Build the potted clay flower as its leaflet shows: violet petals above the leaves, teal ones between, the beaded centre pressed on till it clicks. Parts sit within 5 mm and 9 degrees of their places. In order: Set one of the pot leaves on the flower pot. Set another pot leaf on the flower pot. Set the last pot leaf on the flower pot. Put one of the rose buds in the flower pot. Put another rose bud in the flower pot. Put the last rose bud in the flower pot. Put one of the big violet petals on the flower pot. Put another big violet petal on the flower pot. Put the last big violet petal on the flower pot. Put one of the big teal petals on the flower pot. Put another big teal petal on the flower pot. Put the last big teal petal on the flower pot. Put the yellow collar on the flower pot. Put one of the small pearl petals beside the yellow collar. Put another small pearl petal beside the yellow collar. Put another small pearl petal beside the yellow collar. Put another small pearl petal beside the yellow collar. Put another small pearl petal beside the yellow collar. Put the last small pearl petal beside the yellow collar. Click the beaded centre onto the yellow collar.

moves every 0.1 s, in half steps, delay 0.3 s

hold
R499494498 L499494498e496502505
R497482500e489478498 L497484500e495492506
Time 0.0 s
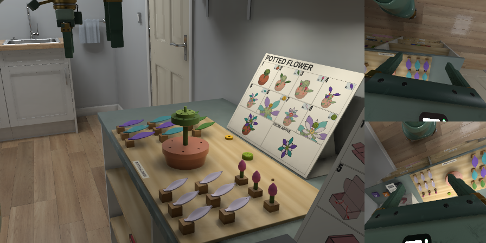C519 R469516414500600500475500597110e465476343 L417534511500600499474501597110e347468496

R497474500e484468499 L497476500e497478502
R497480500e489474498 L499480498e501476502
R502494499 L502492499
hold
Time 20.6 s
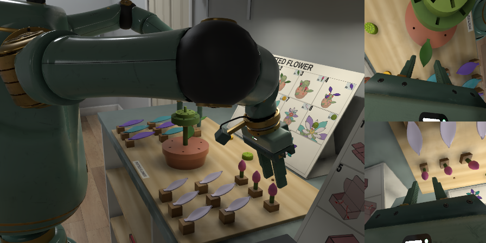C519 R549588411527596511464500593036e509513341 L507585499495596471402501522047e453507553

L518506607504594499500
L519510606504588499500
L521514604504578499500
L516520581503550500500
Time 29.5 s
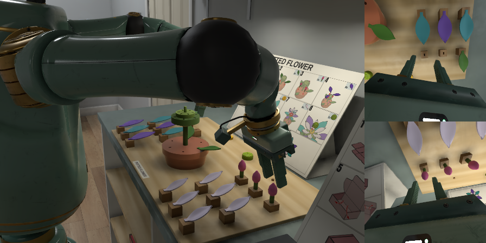C519 R549587411527596511464500593036e509513341 L513585527475597495484501599047e458516549

L483518590500484500500
L487524560500492500500
L494518529
L499506508
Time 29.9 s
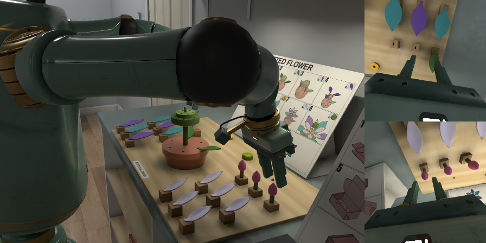C519 R549587411527596511464500593036e509513341 L509588550476596490465501594047e451519556

hold
L499498498
L499502498
L500514500
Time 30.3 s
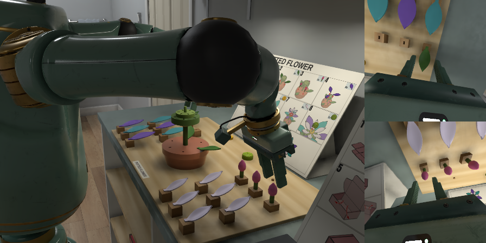C519 R549587411527596511464500593036e509513341 L508590554476596490464500593047e451521557

L500526500500498500500
L497532500
L497532500502498499500
L500520500
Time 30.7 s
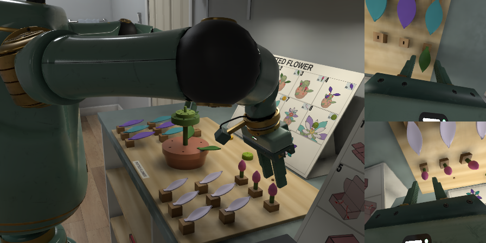C519 R549587411527596510464500593036e509513341 L508592554476596490464500593047e451522557

hold
hold
L497498500500500500476
hold
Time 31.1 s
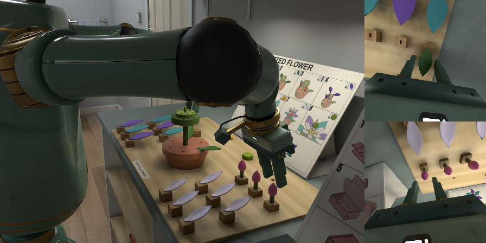C519 R549587411527596510464500593036e509513341 L508598554476597490462500593047e451525556

hold
hold
L500500500
hold
hold
